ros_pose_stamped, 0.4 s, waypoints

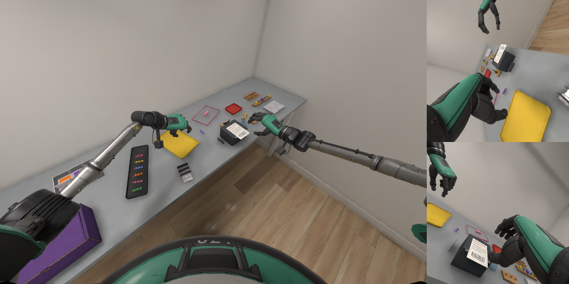R 587 -193 173, 53 45 -72, 56 46 69, 45, tips 15 17 124, 21 77 125, 4 77 125, -13 77 122, -27 79 109. L 567 149 151, 38 5 -92, -38 92 -10, 26, tips 15 -19 125, 16 -76 126, 6 -43 74, -10 -40 66, -22 -39 60. Base. Head 0 48. Camera 87 -1 641, 66 0 -76, 0 -100 0
right_pose: {position: {x: 0.5869, y: -0.1928, z: 0.1726}, orientation: {x: 0.393, y: 0.841, z: 0.338, w: 0.155}}
right_gripper: {position: 0.0450}
right_thumb: {thumb_x: 0.0151, thumb_y: 0.0170, thumb_z: 0.1244}
right_index: {index_x: 0.0213, index_y: 0.0770, index_z: 0.1253}
right_middle: {middle_x: 0.0042, middle_y: 0.0770, middle_z: 0.1254}
right_ring: {ring_x: -0.0125, ring_y: 0.0768, ring_z: 0.1219}
right_little: {little_x: -0.0274, little_y: 0.0794, little_z: 0.1093}
left_pose: {position: {x: 0.5672, y: 0.1486, z: 0.1510}, orientation: {x: -0.198, y: 0.961, z: -0.011, w: 0.193}}
left_gripper: {position: 0.0260}
left_thumb: {thumb_x: 0.0150, thumb_y: -0.0185, thumb_z: 0.1250}
left_index: {index_x: 0.0156, index_y: -0.0756, index_z: 0.1256}
left_middle: {middle_x: 0.0063, middle_y: -0.0435, middle_z: 0.0744}
left_ring: {ring_x: -0.0100, ring_y: -0.0402, ring_z: 0.0662}
left_little: {little_x: -0.0216, little_y: -0.0390, little_z: 0.0600}
base: {forward: 0.0000, left: 0.0000, turn_left: 0.000}
head: {pan: 0.000, tilt: 0.839}

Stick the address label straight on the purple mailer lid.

right_pose: {position: {x: 0.6006, y: -0.1863, z: 0.1278}, orientation: {x: 0.393, y: 0.841, z: 0.338, w: 0.156}}
right_gripper: {position: 0.0389}
right_thumb: {thumb_x: 0.0152, thumb_y: 0.0192, thumb_z: 0.1244}
right_index: {index_x: 0.0213, index_y: 0.0740, index_z: 0.1253}
right_middle: {middle_x: 0.0043, middle_y: 0.0750, middle_z: 0.1255}
right_ring: {ring_x: -0.0125, ring_y: 0.0748, ring_z: 0.1218}
right_little: {little_x: -0.0274, little_y: 0.0778, little_z: 0.1093}
left_pose: {position: {x: 0.5669, y: 0.1495, z: 0.1512}, orientation: {x: -0.198, y: 0.961, z: -0.012, w: 0.194}}
left_gripper: {position: 0.0263}
left_thumb: {thumb_x: 0.0152, thumb_y: -0.0185, thumb_z: 0.1250}
left_index: {index_x: 0.0156, index_y: -0.0758, index_z: 0.1256}
left_middle: {middle_x: 0.0063, middle_y: -0.0435, middle_z: 0.0745}
left_ring: {ring_x: -0.0093, ring_y: -0.0402, ring_z: 0.0658}
left_little: {little_x: -0.0212, little_y: -0.0383, little_z: 0.0595}
base: {forward: -0.0001, left: 0.0001, turn_left: 0.000}
